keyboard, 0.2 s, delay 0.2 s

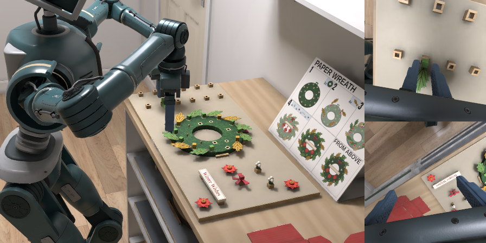R -10 629 1135, 0 100 0, 0 0 100, 110. L -41 871 1725, -2 100 4, 94 1 34, 22. Base. Camera 1778, 2 50 87, 100 -3 0

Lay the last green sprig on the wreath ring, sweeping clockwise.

L> f9 s1 i1 x8
